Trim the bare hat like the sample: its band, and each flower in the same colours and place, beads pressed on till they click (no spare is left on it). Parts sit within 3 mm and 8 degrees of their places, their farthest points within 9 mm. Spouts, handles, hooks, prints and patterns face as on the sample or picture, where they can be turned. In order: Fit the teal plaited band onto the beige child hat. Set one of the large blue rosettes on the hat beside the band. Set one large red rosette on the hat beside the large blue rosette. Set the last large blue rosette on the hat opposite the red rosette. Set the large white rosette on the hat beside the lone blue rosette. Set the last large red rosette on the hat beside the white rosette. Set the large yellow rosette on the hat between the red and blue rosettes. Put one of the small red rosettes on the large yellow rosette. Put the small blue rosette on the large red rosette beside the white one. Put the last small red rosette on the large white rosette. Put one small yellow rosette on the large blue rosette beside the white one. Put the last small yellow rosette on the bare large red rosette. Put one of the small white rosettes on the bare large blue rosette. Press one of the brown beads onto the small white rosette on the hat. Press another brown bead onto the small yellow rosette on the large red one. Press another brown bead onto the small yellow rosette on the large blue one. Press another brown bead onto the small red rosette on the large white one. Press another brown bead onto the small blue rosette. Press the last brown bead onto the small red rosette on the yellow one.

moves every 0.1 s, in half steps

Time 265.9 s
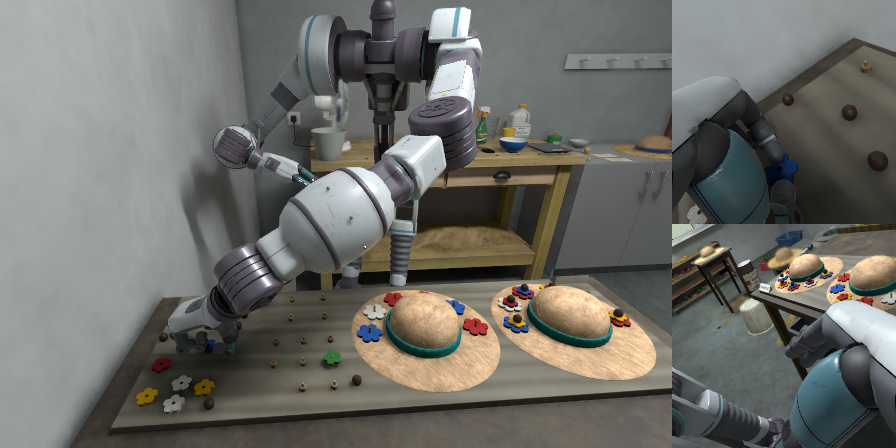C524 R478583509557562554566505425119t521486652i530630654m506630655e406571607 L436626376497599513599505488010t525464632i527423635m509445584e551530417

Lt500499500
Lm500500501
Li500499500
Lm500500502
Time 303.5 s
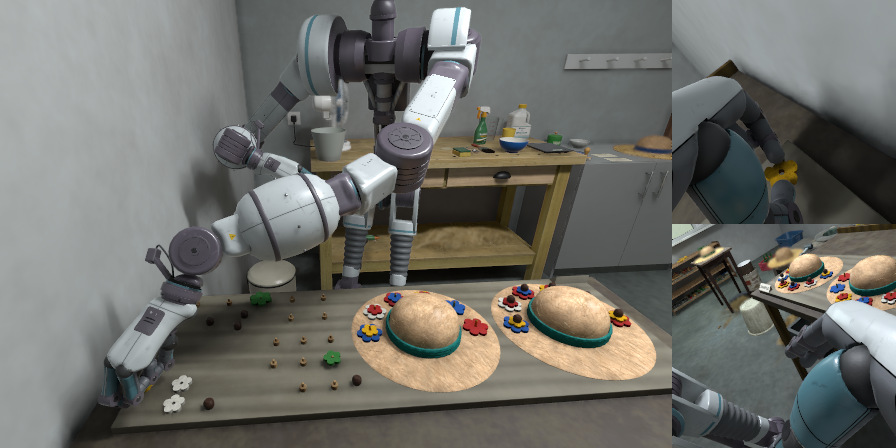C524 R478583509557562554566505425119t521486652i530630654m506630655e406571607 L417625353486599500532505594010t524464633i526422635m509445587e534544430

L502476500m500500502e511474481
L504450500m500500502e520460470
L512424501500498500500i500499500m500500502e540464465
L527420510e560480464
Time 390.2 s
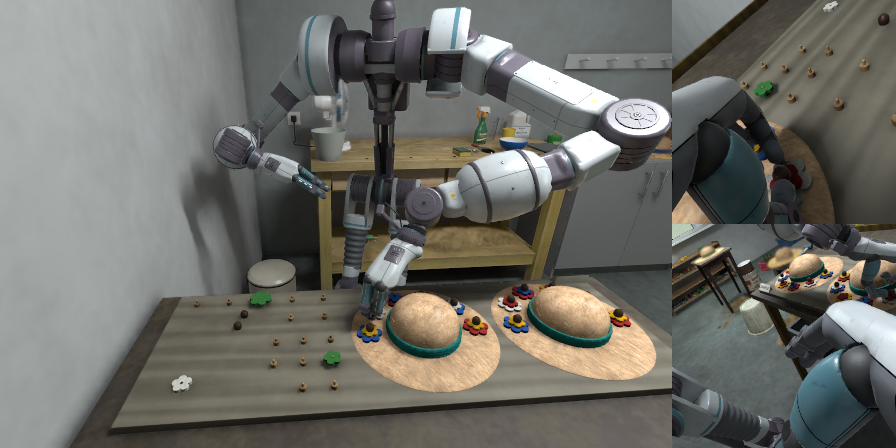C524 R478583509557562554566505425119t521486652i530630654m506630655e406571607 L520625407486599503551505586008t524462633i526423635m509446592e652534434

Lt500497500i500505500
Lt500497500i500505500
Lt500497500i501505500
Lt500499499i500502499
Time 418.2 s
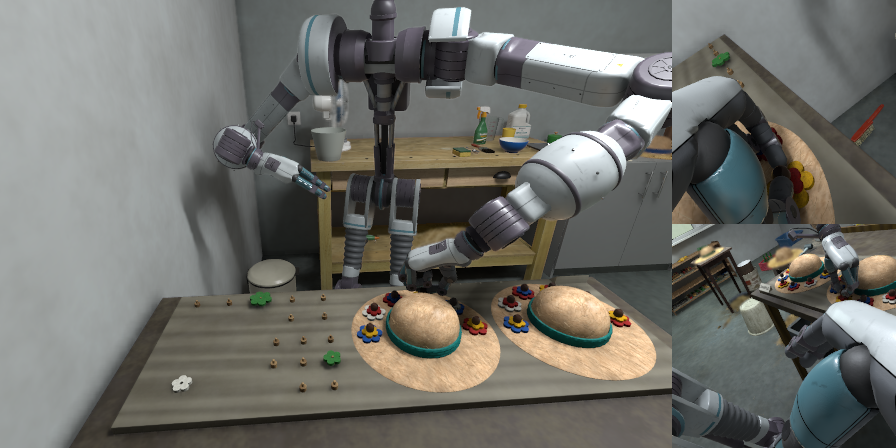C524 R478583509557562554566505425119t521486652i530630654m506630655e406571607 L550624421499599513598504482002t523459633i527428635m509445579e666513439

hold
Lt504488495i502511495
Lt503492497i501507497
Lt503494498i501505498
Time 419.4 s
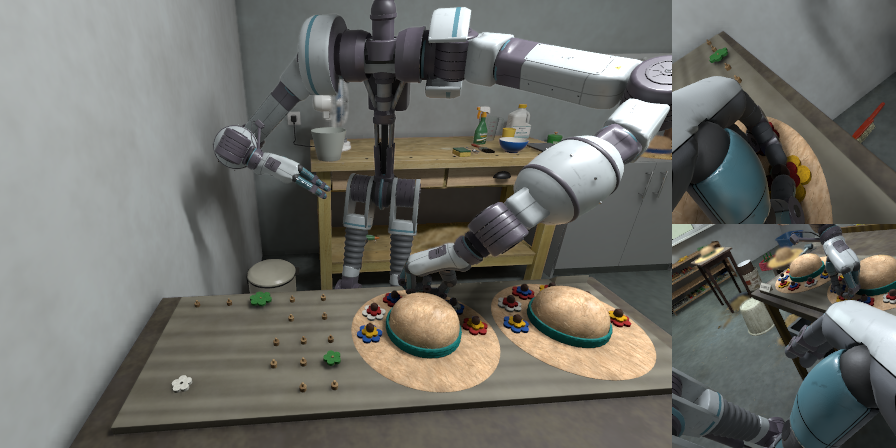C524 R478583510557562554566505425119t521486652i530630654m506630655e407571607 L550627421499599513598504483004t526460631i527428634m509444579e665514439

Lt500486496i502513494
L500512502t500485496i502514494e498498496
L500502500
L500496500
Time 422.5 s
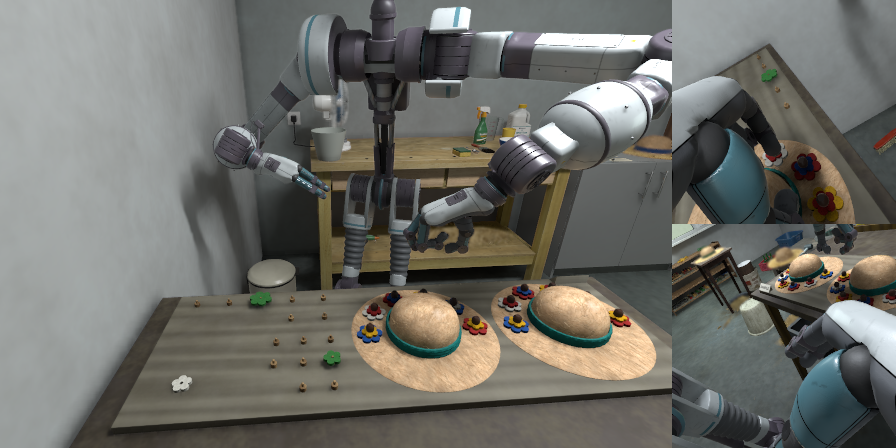C524 R478583509557562554566505425119t521486652i530630654m506630655e407571607 L555593415496599512600503503023t524472634i525411635m509446592e679499451

L569460423500462500500
L570478419502464500500
L566484421500466500500
L555490434500472500500
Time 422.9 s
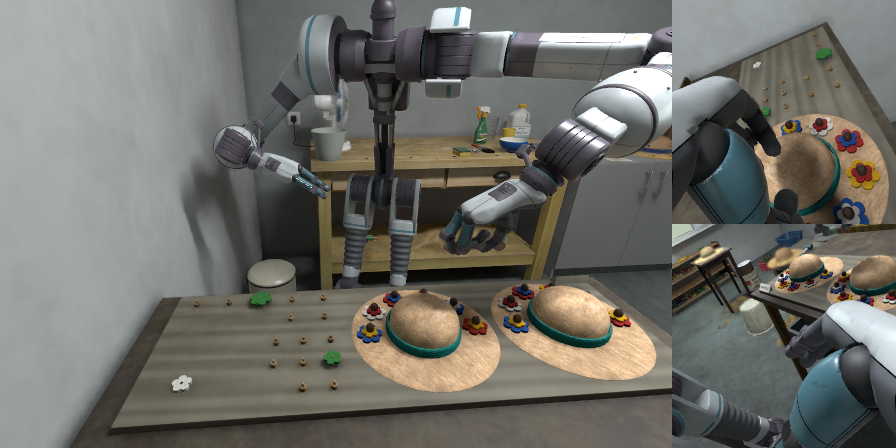C524 R478583509557562554566505425119t521486652i530630654m506630655e407571607 L569586399493599511596504528023t524472634i525411635m509446592e686498460

L543492453498478500500
L522496476
hold
L500502498500500498500
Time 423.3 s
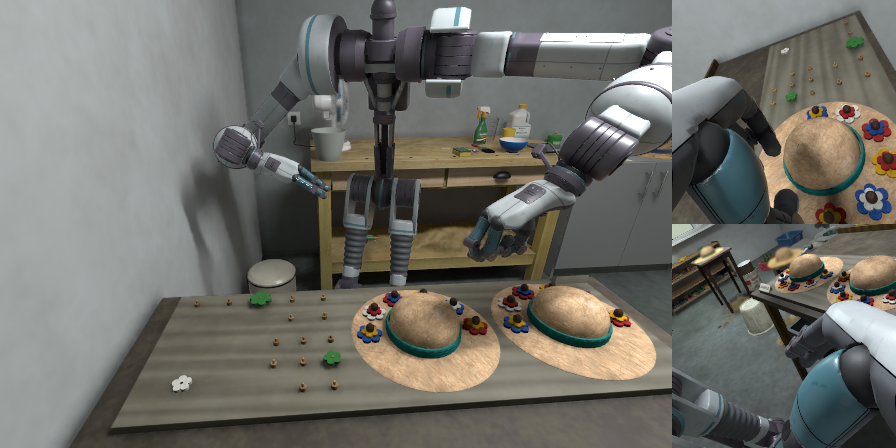C524 R478583509557562554566505425119t521486652i530630654m506630655e407571607 L575585393492599510593504537023t524472634i525411635m509446592e688497463

hold
hold
hold
hold
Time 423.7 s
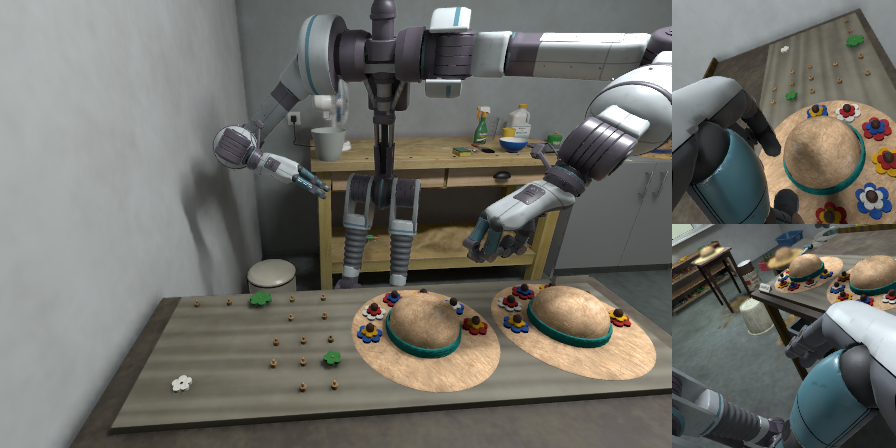C524 R478583509557562554566505425119t521486652i530630654m506630655e407571607 L574585393492599510593503537023t524472634i525411635m509446592e687497463

hold
hold
hold
hold
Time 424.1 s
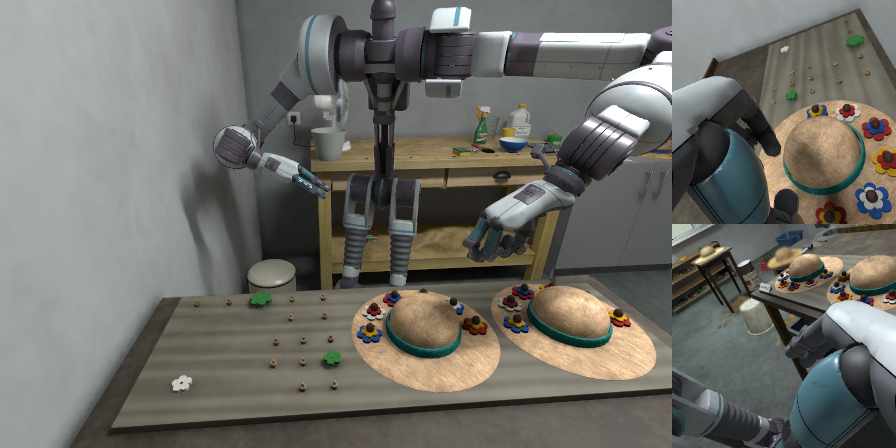C524 R478583509557562554566505425119t521486652i530630654m506630655e407571607 L574585393492599510593503537023t524472634i525411635m509446592e687497463

hold
hold
hold
hold
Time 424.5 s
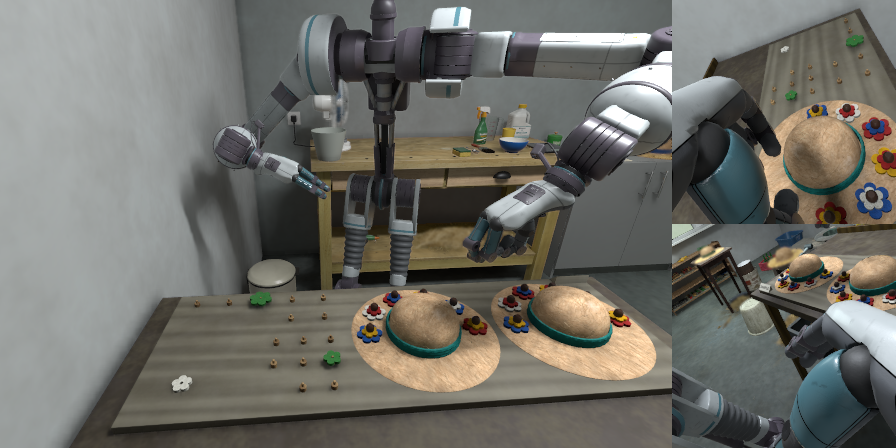C524 R478583509557562554566505425119t521486652i530630654m506630655e407571607 L574585393492599510593503537023t524472634i525411635m509446592e687497463

done
